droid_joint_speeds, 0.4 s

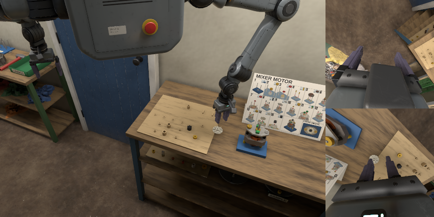R joints -1 82 -93 113 5 -31 78, 19 -414 177, 0 0 -100, -16 99 0, 36. L joints 77 80 -100 124 -71 -15 131, 318 388 384, 0 0 -100, 0 -100 0, 94. Torso joints 768. Base. Camera -754 51 995, 74 -16 -66, -22 -98 -1

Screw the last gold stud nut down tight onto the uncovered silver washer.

[0.22, -0.64, -0.03, -0.36, -0.25, -0.27, -1.48, 0.62, 0.00, 0.00, 0.00, 0.00, 0.00, 0.00, 0.00, 0.00, 0.001, 0.000, 0.000, 0.000]
